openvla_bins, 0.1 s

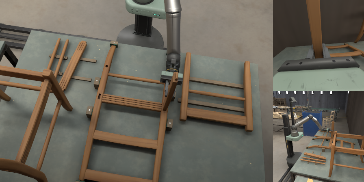R 167 19 1240, -15 89 -43, -99 -15 4, 24. Camera 1386, 3 -43 -90

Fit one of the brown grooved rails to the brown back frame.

128 128 128 128 128 128 0
